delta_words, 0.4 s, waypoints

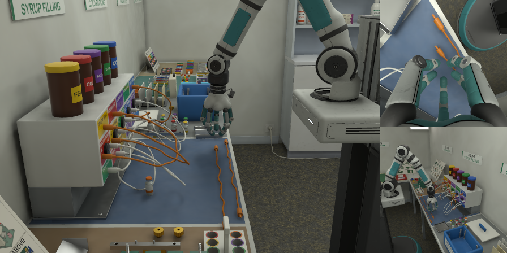R 91 484 1353, -2 100 4, -3 4 -100, 33, tips 0 -24 147, 24 -8 147, 15 20 147, -15 20 147, -23 -7 147. Base. Camera 1375, -1 33 94, 100 2 0

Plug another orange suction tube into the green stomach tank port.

R right 1 down 11 tipright 1 open 1t500500500i500500500m500500500r500500500l500500500 B500500500
